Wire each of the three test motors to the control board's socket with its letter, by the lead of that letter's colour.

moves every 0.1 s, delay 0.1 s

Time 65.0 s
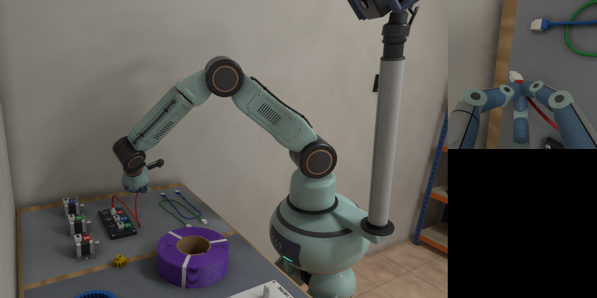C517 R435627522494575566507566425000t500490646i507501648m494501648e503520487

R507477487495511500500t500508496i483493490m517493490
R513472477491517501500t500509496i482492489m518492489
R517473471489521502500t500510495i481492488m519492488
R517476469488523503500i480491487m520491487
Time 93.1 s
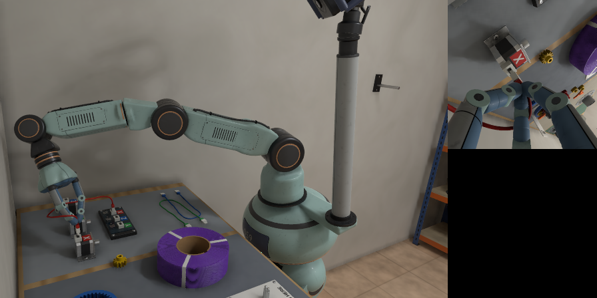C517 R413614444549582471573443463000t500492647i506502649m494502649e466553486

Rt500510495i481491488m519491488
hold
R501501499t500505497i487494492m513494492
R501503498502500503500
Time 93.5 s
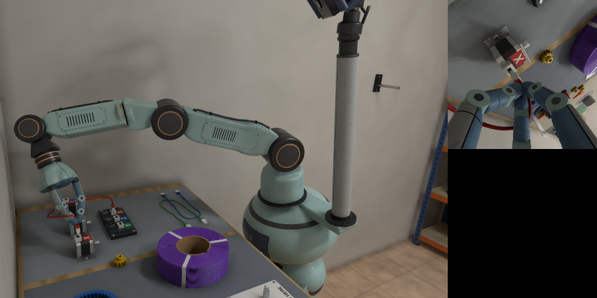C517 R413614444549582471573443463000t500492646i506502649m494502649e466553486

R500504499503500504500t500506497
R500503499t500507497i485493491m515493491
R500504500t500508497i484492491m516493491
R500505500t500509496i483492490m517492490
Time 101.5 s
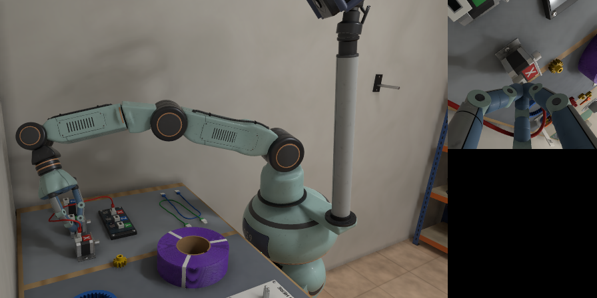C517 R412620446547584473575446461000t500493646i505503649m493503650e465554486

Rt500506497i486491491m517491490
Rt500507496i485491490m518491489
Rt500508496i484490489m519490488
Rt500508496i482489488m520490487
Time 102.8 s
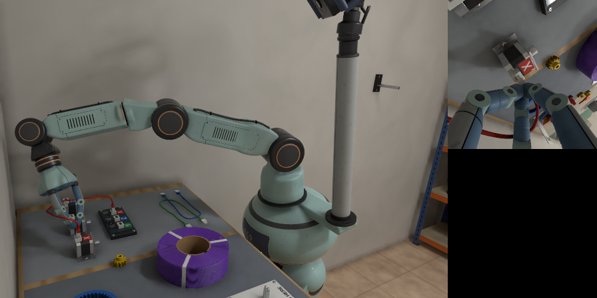C517 R412617445546584473575447461000t500494645i504503649m494502650e466552486

Rt500516491i473484478m529484477
Rt500516490i472483477m530484476
Rt500517489i471483475m531483474
Rt500518489i470482474m532483473
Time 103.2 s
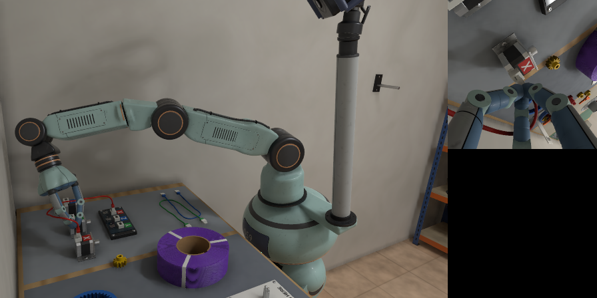C517 R412617445546584473575447461000t500494645i504503649m494502650e466552486

Rt500518488i469482473m533482472
Rt500519488i469481472m534482471
Rt500519487i468481471m534481470
Rt500520487i467480470m535481469
Rt500521486i466480468m536481467
Ri466479467m537480466
Rt500522485i465479466m537480465
Rt500523484i464479464m538479463
Ri463478463m539479462
Rt500524483i463478462m539479461
Ri462477461m540478460
Rt500525481i462477459m541478458
Ri461477458m541478457
Rt500526481i461476457m542477456
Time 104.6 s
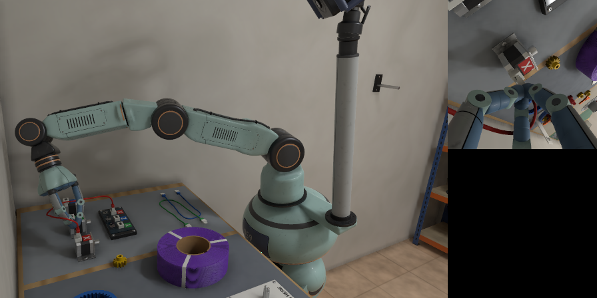C517 R412617445546584473575447461000t500496644i504503649m494502649e466552486

Rt500526480i460476455m542477454
Rt500527480i460475454m543477453
Rt500527479i459475453m543476452
Rt500528478i459475451m544476450
Ri458475450m544476449
Rt500529477i458474449m545476448
Rt500529476i457474447m545475446
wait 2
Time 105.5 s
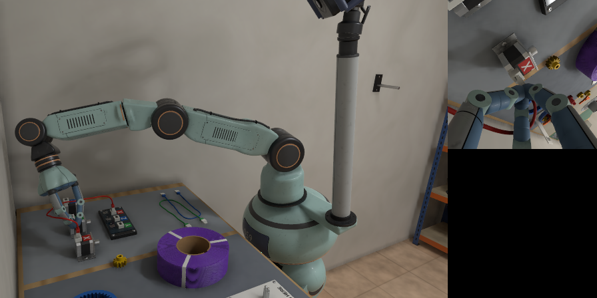C517 R412617445546584473575447461000t500496644i504503649m494502649e466552486

hold
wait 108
R502499506500503500500t500525480i461476454m542477453
R504497512500507500500t500511492i478486478m525487477
R506494516500512500500t500492501i503500495m500502494
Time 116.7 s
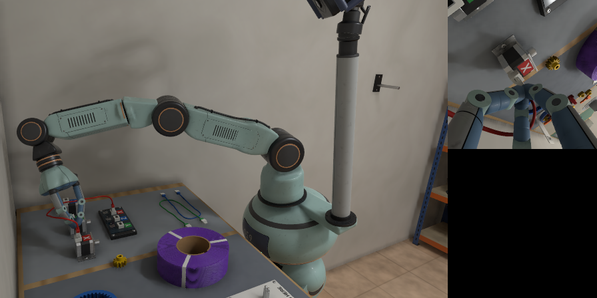C517 R412617446545584472574446459000t500496643i503504649m494502649e466550486

R507494515500516500500t500485503i513506498m489507497
R507496509502516501500m490507499
R506498504504516501500
R506498500505518502500
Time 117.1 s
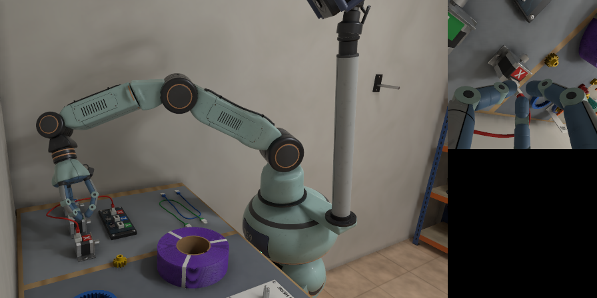C517 R415615451539585464565447445013t500484646i512507646m488506646e472535491

R506498500506521503500
R507498499506523504500
R506499498505523505500
R506500498505523505500
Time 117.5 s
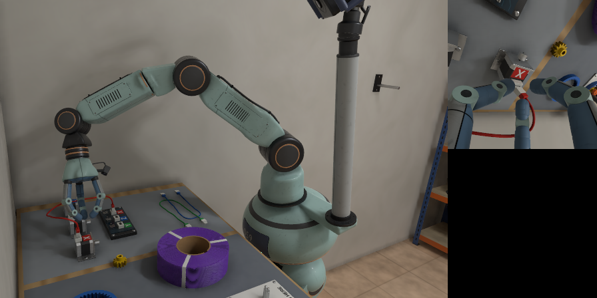C517 R417614451521590461543456421022t500481647i516509646m484509647e480522491

R506500498504524505500
R505499498503524506500
R505499498502524506500
R505500497501523506500
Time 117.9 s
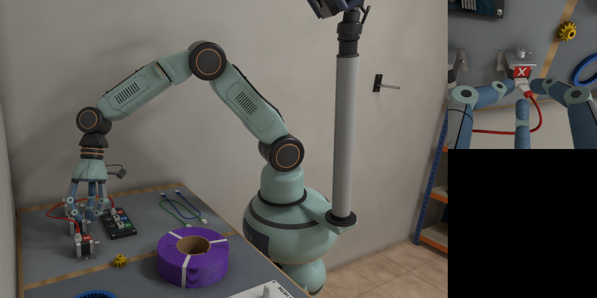C517 R419614450500593462516463408022t500481647i517509646m484509647e490511491

R505500497501524507500
R505500497500523507500
R505500497498523507500
R505501497497521507500
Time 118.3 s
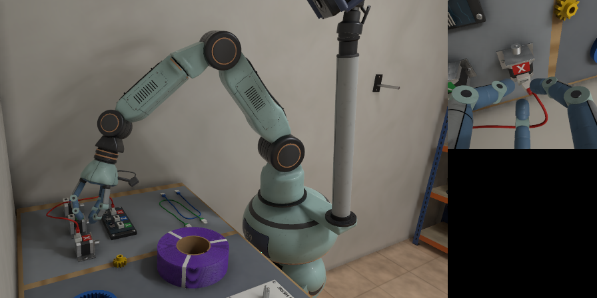C517 R421615449478592467486463408022t500481647i517509646m484509647e499503490

R504501497497519507500
R504500497497518507500
R504501498497516507500
R504501497496515507500
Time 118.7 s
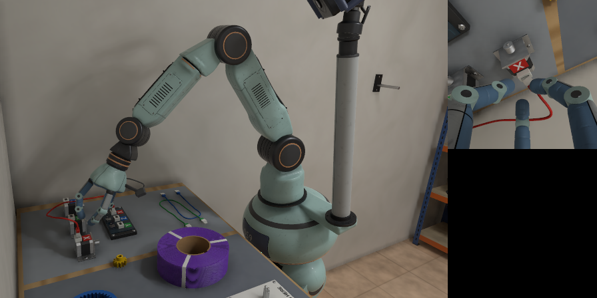C517 R422614448459587472465456417022t500481647i517509646m484509647e505500489

R504501497495515506500
R504501497495515506500
R504501497494514507500
R504501496493514508500
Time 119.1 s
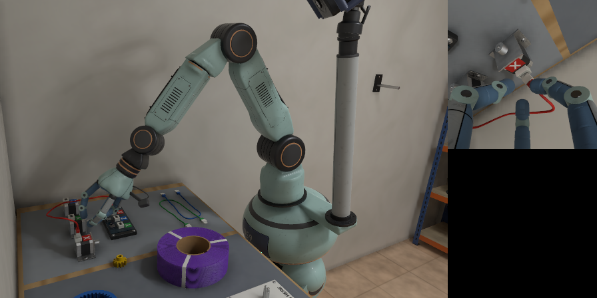C517 R423615447445580477452447430022t500481647i517509646m484509647e508498488

R505501495492513508500
R504502496494510506500
R503502497495507504500
R502501498497504502500
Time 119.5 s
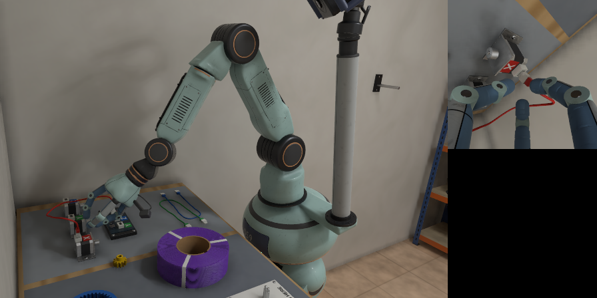C517 R425615445434572479448436444022t500481647i517509646m484509647e509498485

hold
R500500500
hold
R499501499m501500500
R495502497501501501500t500505498i494497497m507496497
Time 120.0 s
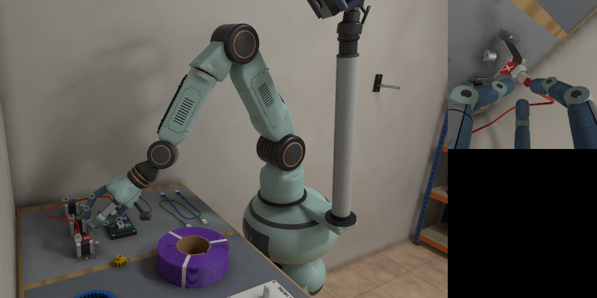C517 R425615445432570480447434447022t500481647i517509646m484509647e509499484

R491504495t500502500i498499500m502499500
R489504494501502501500t500506498i492496497m508495496
R490503495t500511495i486492493m514492492
R492503496501501501500t500499501i501501501m498501501
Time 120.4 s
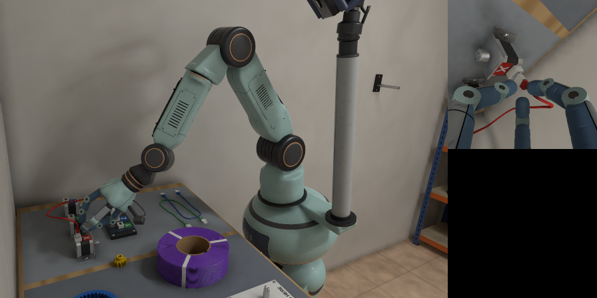C517 R421617443431570482447434447011t500485645i512507645m489506645e507501482

R494502497
hold
Ri504502502
hold
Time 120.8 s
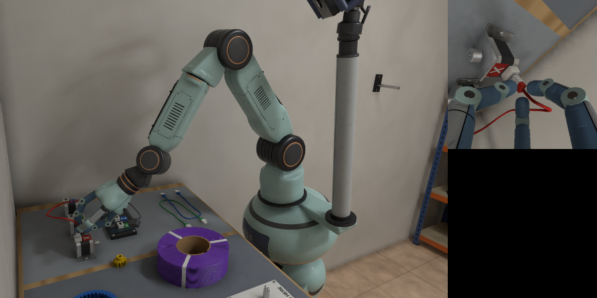C517 R419617442430569483447434447016t500483647i514508646m486508646e505503481

hold
Rt500505500i496498500m504498500
hold
Rt500505500i496498500
Rt500505500i496497500m504497500
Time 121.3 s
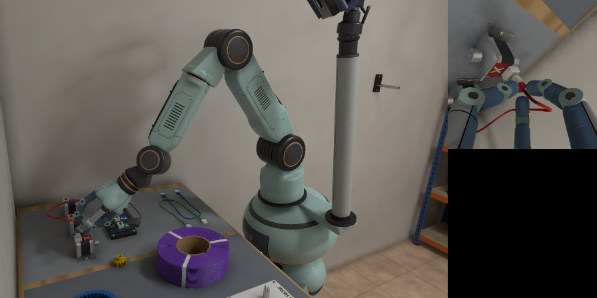C517 R419617442430569483447434447010t500487647i511507647m489507647e505503481

Rt500505500i496497500m504498500
Rt500505500i496497500m504498500
Rt500505500i495497500m505497500
Rt500505500i495497500m505497500
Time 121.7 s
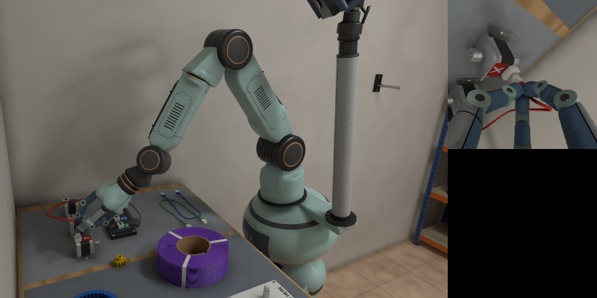C517 R419617442430569483447434447002t500492647i508505647m491505647e505502481

Rt500506499i494497499m506497499
Rt500507499i492496498m507496498
Rt500507497i491494495m509494495
Rt500519489i476485483m524486483
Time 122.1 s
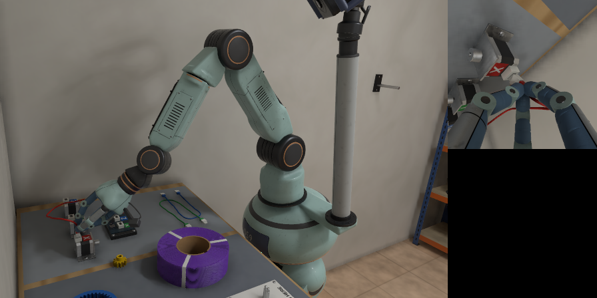C517 R419617442430569483447434447000t500494648i508505649m493505649e505502481

Rt500516490i479487485m521487486
Rt500514492i481488488m518488488
Rt500514492i481488487m518488488
Rt500515491i480487486m520487486
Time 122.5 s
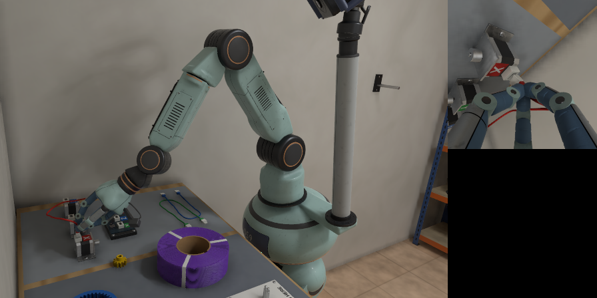C517 R419617442430569483447434447000t500496648i506505649m494505649e505502481

Rt500516491i479486485
Rt500517490i478486484m522486484
Rt500518489i477485483m523485483
Ri476485482m524485482
Rt500519488i475484481m524484481
R499500500499500499500t500520488i474484480m525484481
R498499501495501497500t500519489i475485482m524484482
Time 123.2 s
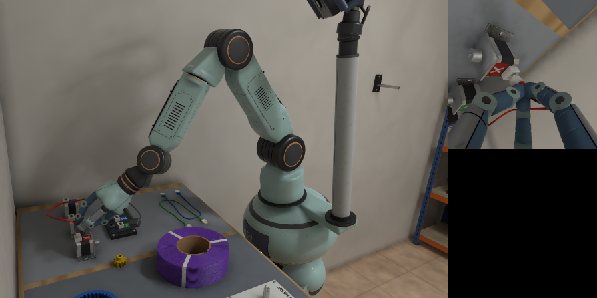C517 R419617442430569483447434447000t500496648i506505649m494505648e505502481

R498498503490501495500t500515492i481487487m519487487
R498498504488501493500t500510494i486491491m513491491
R497498505488501492500t500510494
R496499505488502493500t500511494i485490491m515490491
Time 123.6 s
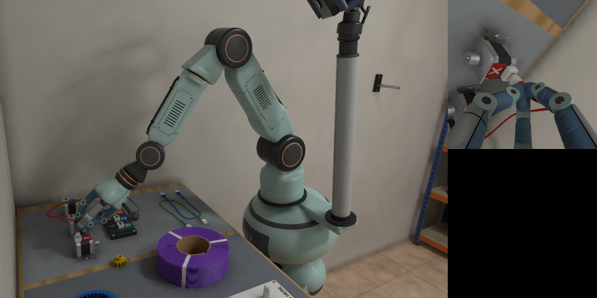C517 R419616443435572474441431458000t500496648i506505649m494505649e505501484

R497500505488502493500t500513494i484490490m516490490
R499502503t500514493i483489489m517489489
R500503501497500498500t500514492i481488487m518488488
R500504500t500515492m519487487
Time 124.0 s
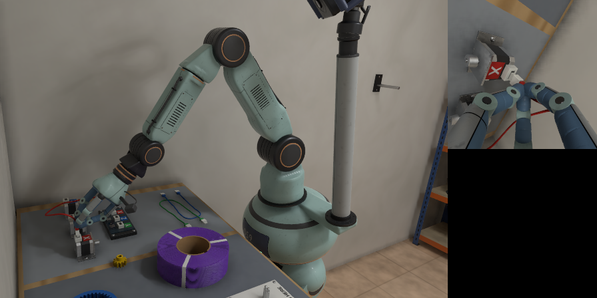C517 R418616444440573466435431468000t500496648i506505649m494505649e503501487

R500505500t500513493i483488489m517488489
Rt500508496i489492493m511491493
R500505500t500507496
hold
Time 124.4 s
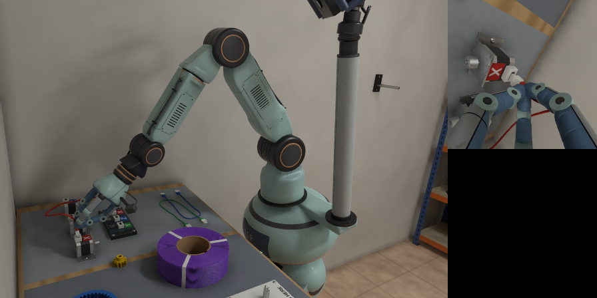C517 R418617444440572465435431469000t500497647i506506649m494506649e503501487

R500505500501500499500
hold
hold
R500501500
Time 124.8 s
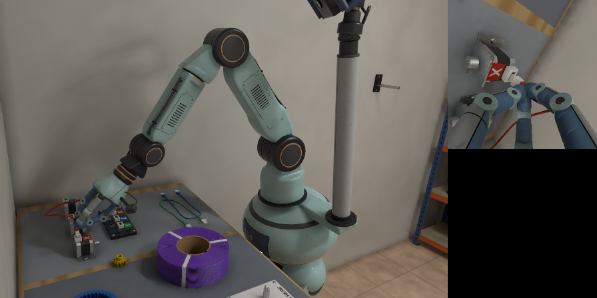C517 R418617444441572465435431468000t500497647i506506649m494506649e503501487

R500498500
R499497499i488491493
R500498498t500509495i487491492m513491492
Rt500510495i486491491m514490491
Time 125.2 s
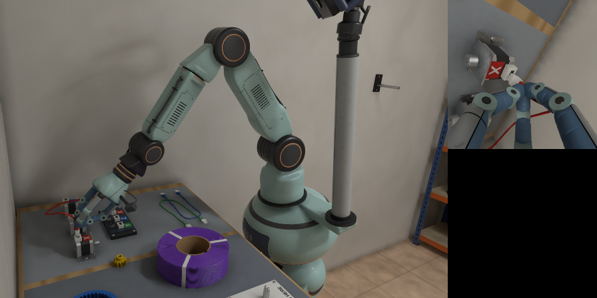C517 R418616444441573465434432468000t500496648i506505649m493505649e504501487

Rt500511494i485490490m515490490
Ri486491491m514490491
Rt500509496i488492493m512492493
hold
